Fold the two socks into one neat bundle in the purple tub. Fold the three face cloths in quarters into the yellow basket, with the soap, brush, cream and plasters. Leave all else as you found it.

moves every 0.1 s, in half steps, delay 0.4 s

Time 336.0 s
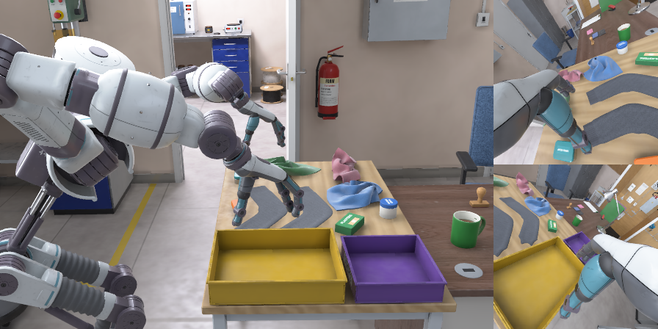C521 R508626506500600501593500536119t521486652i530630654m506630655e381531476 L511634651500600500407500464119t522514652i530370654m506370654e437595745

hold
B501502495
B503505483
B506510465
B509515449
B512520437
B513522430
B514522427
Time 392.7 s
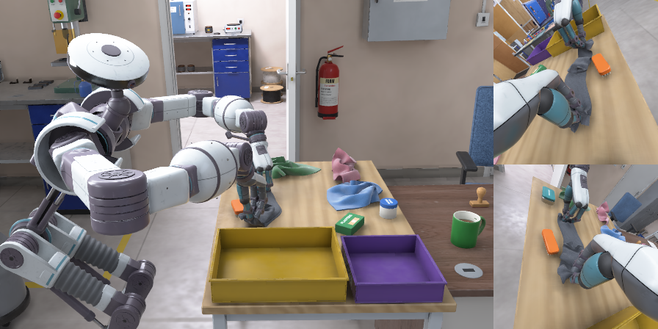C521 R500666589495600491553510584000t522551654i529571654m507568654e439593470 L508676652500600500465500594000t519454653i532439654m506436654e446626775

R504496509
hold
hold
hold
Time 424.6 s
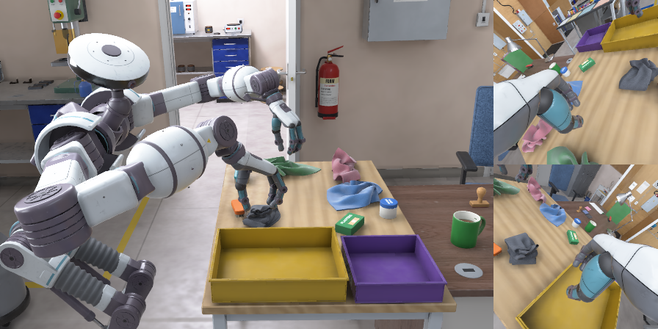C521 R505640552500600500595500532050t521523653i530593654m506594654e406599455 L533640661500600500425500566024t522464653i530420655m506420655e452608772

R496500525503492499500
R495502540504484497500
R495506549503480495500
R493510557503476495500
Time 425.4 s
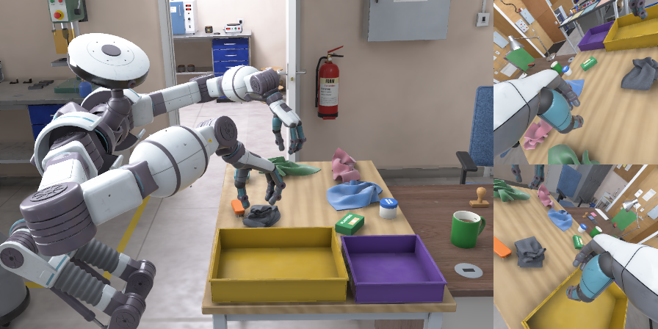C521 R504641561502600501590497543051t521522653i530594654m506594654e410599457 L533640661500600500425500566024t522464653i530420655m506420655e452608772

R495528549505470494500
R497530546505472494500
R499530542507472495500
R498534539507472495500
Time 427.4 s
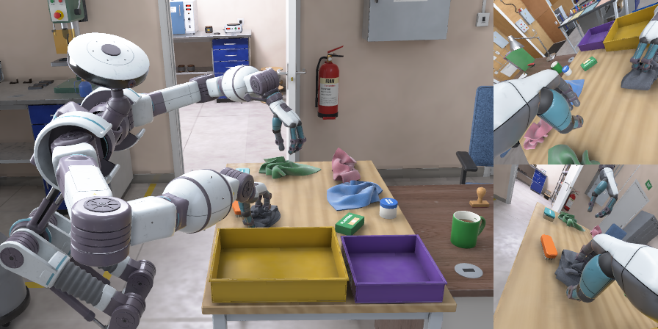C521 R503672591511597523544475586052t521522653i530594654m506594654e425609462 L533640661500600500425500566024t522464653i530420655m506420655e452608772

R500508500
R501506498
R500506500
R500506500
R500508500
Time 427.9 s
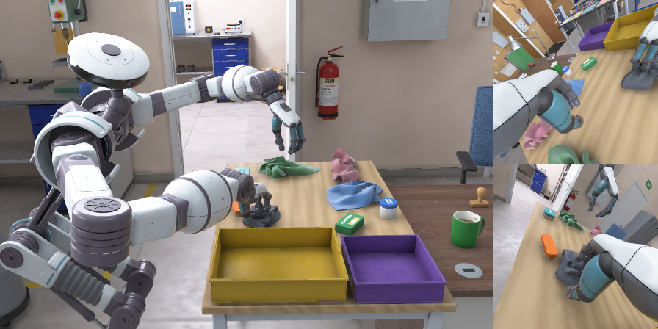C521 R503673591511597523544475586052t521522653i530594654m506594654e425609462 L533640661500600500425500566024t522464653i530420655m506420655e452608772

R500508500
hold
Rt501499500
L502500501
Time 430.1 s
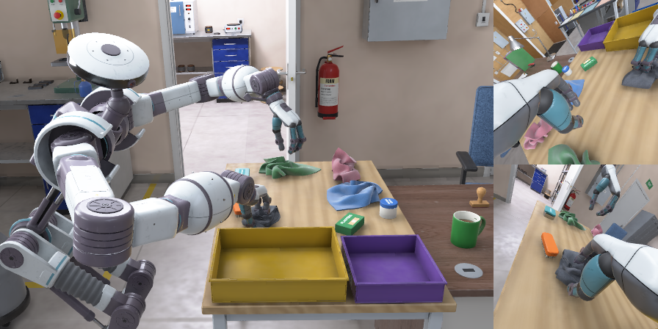C521 R503675592511597523544475586031t521530653i530582655m506582655e427610462 L533640661500600500425500566024t522464653i530420655m506420655e452608772

R501508503t500505500i500492499m500494499
R501508503t500505500i500492499m500499499
Rt500505500i500498500
R501506503t500506500i500499499
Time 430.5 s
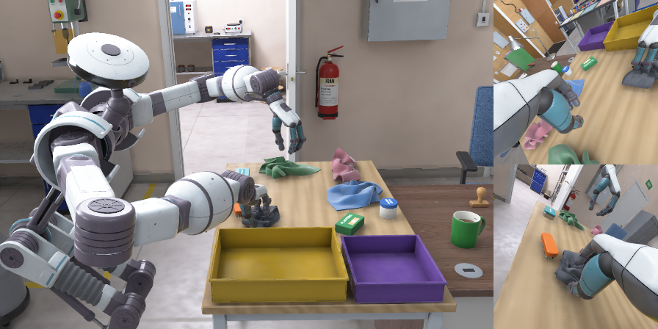C521 R504675593511597523544474586024t521533653i530578655m506578655e427610462 L533640661500600500425500566024t522464653i530420655m506420655e451608772

Rt501507500
R501508503t501507499m500501500
Rt501508499
Rt501507498i500495499m500499500
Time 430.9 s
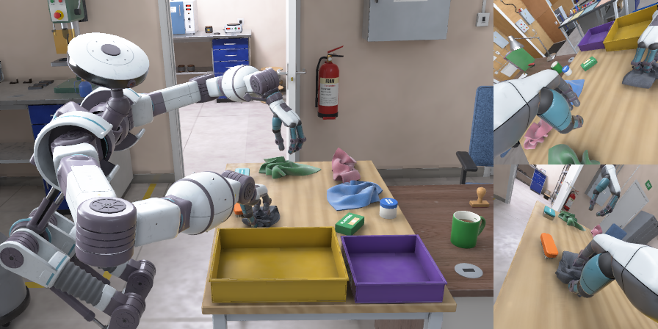C521 R504675593511597523544474586019t521536654i530575656m506576654e427610463 L533640661500600500425500566024t522464653i530420655m506420655e452608772

Rt502517495i499489497m500495499
R501504503t503526490i499482493m501492497
Rt503528489i499481493m501491497
hold
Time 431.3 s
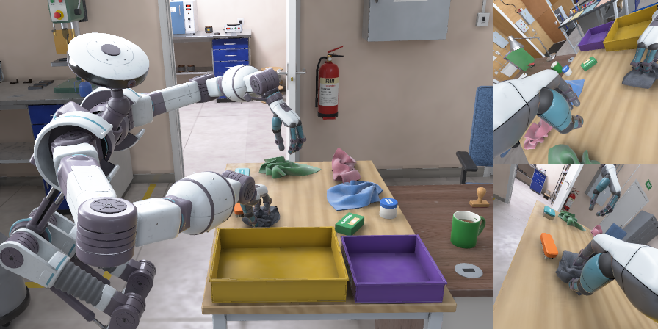C521 R504675593511597523544474586015t521541654i530575655m506577654e428610463 L533640661500600500425500566024t522464653i530420655m506420655e452608772

hold
hold
hold
hold
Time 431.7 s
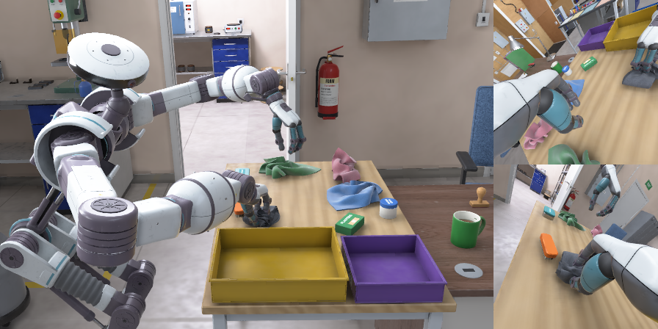C521 R504675593511597523544474586009t520545652i529573654m506575654e428610463 L533640661500600500425500566024t522464653i530420655m506420655e452608772

Ri499482493
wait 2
R500498500
R499496502
R501490503497498501500
R500484504495498502500
R502476505495500502500
R504472506495502502500
R505470507492502503500t504526490
R504470509491504504500
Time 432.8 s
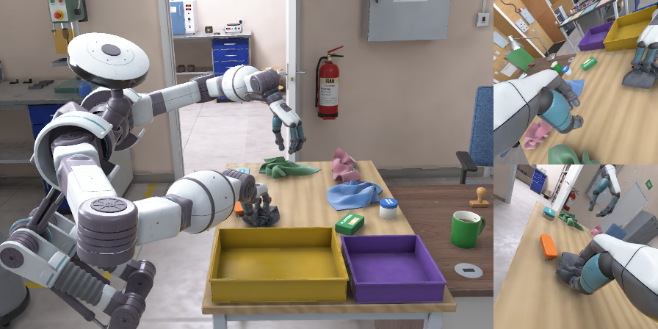C521 R504672594510597522543476587009t520545652i529573654m506575654e429609463 L533640661500600500425500566024t522464653i530420655m506420655e452608772

R505470512491504504500m500492497
R507470513491504504500i500482493
R507474513493504505500e526476515
R507478513494504504500e522476514
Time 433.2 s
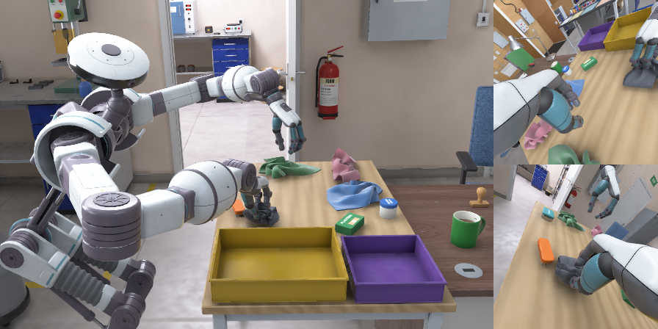C521 R505668595509598517544480587008t520545652i529572654m506575654e432606465 L533640661500600500425500566024t522464653i530420655m506420655e452608772

R506484510494502504500
R505486507
R503494504
hold
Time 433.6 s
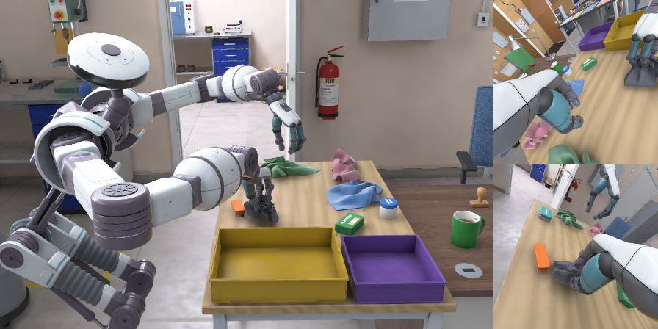C521 R506662597506599512548487587008t520544652i529572654m506574654e437602468 L533640661500600500425500566024t522464653i530420655m506420655e452608772

hold
hold
hold
hold
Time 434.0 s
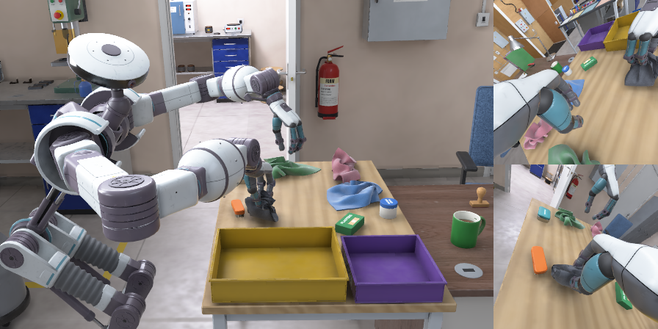C521 R507660598505599509548489587008t520544653i529572654m506574654e439601469 L533640661500600500425500566024t522464653i530420655m506420655e452608772

R504484500500504500500
R510468498500506500500
R519448498500508500500
R524438497500510500500e506472505
R531430496500512500500e505468507
R537430494500514500500e508464511
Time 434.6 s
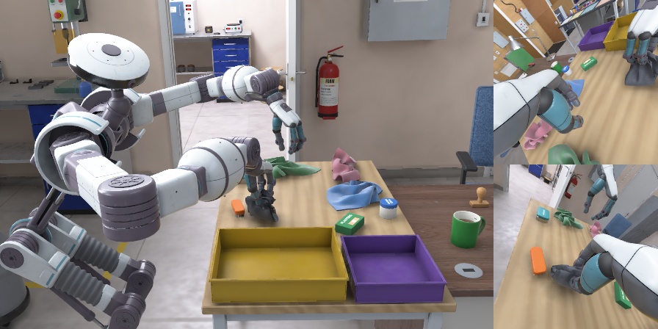C521 R508656598505599509550489586008t520544653i529572654m506574654e439600469 L533640661500600500425500566024t522464653i530420655m506420655e452608772

R541446490500516500500
R546462485500518500500
R552474477500518500500
R557476471498518499500t505527490
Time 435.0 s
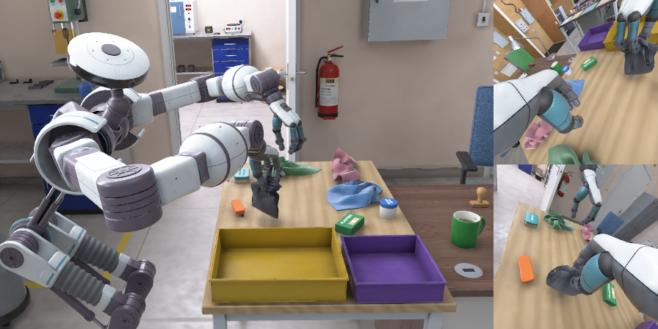C521 R514644597506599509557489582008t520544652i529572654m506574654e440594471 L533640661500600500425500566024t522464653i530420655m506420655e451608772

R562480462498518499500
R563482456500518500500m500492497e501490503
R565482448500518500500
R567482442499518497500
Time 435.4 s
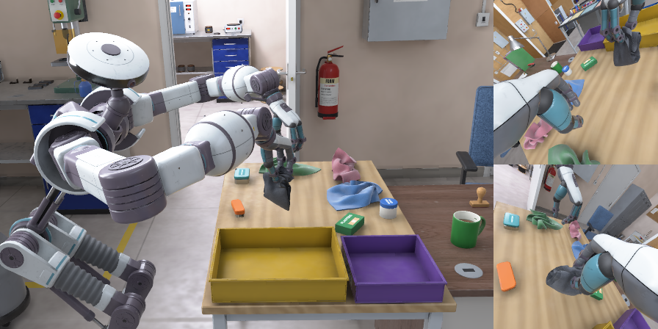C521 R526636592507599507568490573008t519544653i529571654m506575654e441591472 L533640661500600500425500566024t522464653i530420655m506420655e451608772

R570486437499518497500
R572488433501518498500m501491497e498498499
R570490433500518500500e503494504
R570490433498518499500e506494505
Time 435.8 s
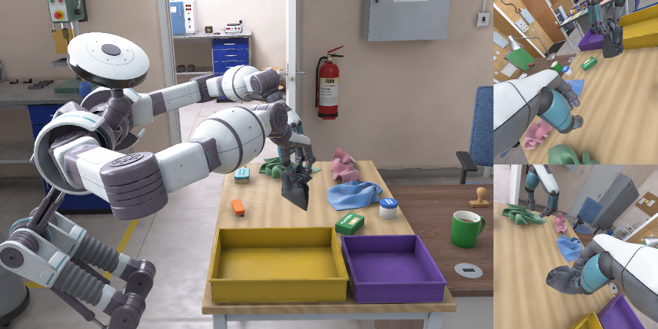C521 R539633581508599507576490564008t518544653i529571654m506575654e442590473 L533640661500600500425500566024t522464653i530420655m506420655e451608772

R568494432498518499500i500483493
R566494432499520497500m500491496
R560500434498520499500
R559498436499518497500
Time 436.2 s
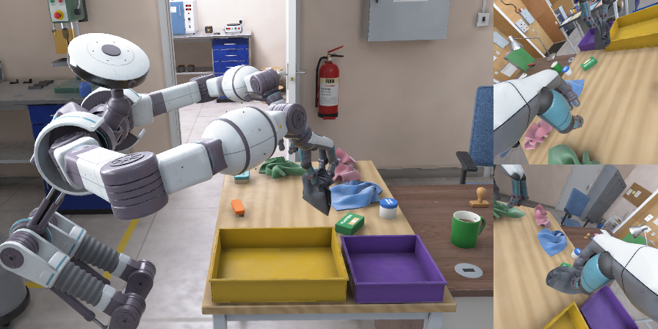C521 R554631567508599506583490554008t517544653i529571654m506575654e442590473 L533640661500600500425500566024t522464653i530420655m506420655e452608772

R556502439499518497500e506496505
R554506438499518497500
R552508437499520497500
R552512437499520497500
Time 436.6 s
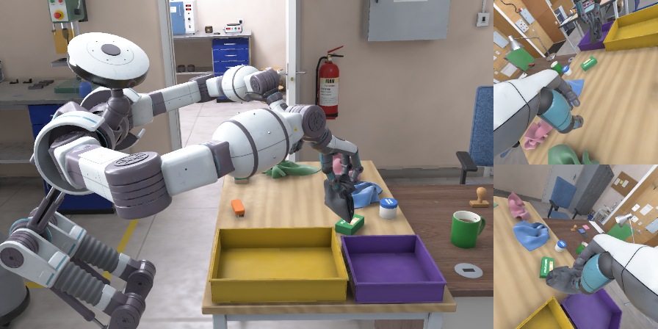C521 R565630555509599505589490544008t517544653i529570654m506575654e444591474 L533640661500600500425500566024t522464653i530420655m506420655e451608772

R551516434499518497500
R550520433500518496500e509506505
R548522432500520496500e506500505
R547522434500520496500
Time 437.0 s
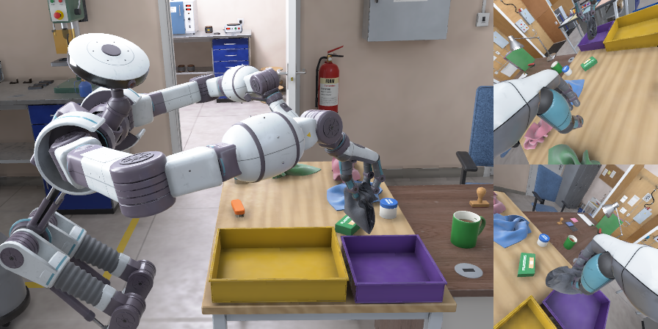C521 R577632541511599503595489531008t516544653i529570654m506575654e446591476 L533640661500600500425500566024t522464653i530420655m506420655e452608772

R542526439499516497500
R537518445499514497500t509528490
R525520455499512497500
R519514467499510497500
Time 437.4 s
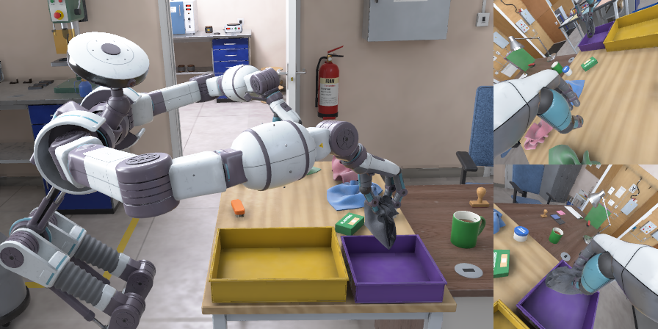C521 R586637528512599503597487520008t516544652i529570653m506575654e448592477 L533641661500600500425499566024t522464653i530420655m506420655e452609772

R510506485
R505502496
hold
hold
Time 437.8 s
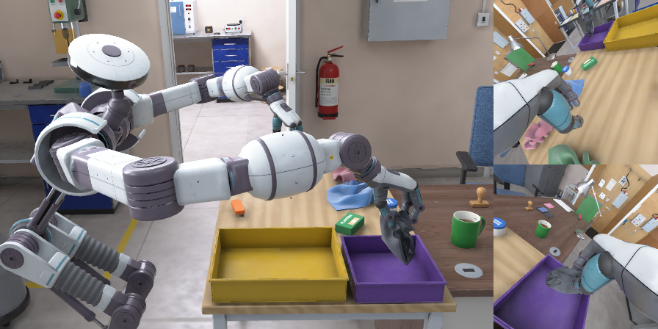C521 R592640519514599502598486512008t515544653i529570653m506575654e450594478 L533640661500600500425500566024t522464653i530420655m506420655e452609772

hold
hold
hold
hold
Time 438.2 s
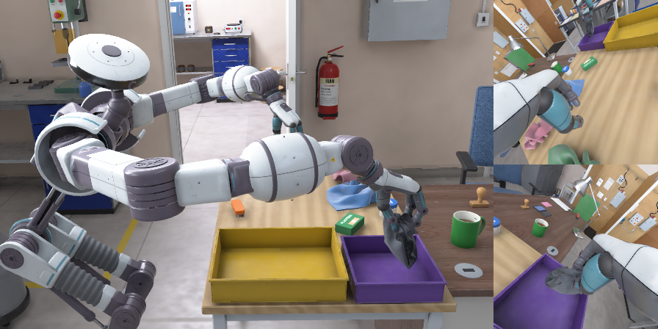C521 R593640518514599501598486511008t515544653i529570653m506575654e451595478 L533640661500600500425500566024t522464653i530420655m506420655e452609772

hold
hold
hold
hold
